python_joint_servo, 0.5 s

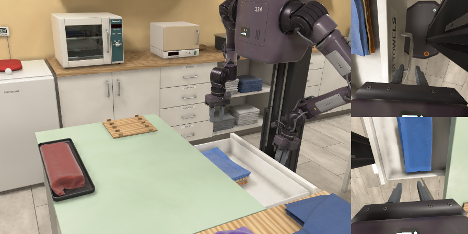R joints -33 32 -43 131 33 -85 -70, 184 -126 883, 0 0 -100, 100 -1 0, 40. L joints -33 39 -76 100 50 -40 -51, 5 132 743, 21 0 -98, -98 0 -21, 30. Torso joints 865. Base. Camera 1023 1096 1482, -42 -83 -38, -89 45 2
right.servo_j([-0.574, 0.565, -0.756, 2.279, 0.575, -1.486, -1.230])
right.gripper.move(0.040)
left.servo_j([-0.583, 0.672, -1.328, 1.746, 0.873, -0.703, -0.888])
left.gripper.move(0.030)
torso.move(0.865)
base.move(0.000, 0.000, 0.000)

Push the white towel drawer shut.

right.servo_j([-0.571, 0.560, -0.754, 2.276, 0.573, -1.488, -1.232])
left.servo_j([-0.582, 0.675, -1.327, 1.751, 0.872, -0.706, -0.889])
